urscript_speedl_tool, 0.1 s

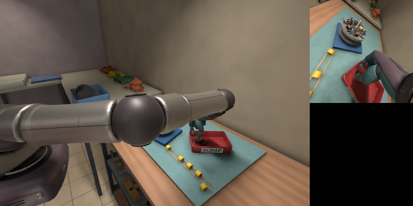R 168 423 593, 0 100 0, -35 0 94, 12, tips 15 27 124, 15 67 126, 6 43 71, -10 40 64, -22 39 59. Base. Camera 502, -1 41 91, 100 3 0

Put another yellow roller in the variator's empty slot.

speedl(in_tool([0.223, 0.047, 0.008, -0.03, 0.00, -0.17]), a=5)
rq_move(222)
set_thumb([0.000, 0.000, 0.000])
set_index([0.000, 0.000, 0.000])
set_middle([0.000, 0.000, 0.000])
set_ring([0.000, 0.000, 0.009])
set_little([0.000, 0.000, 0.000])
set_base([0.000, 0.000, 0.00])
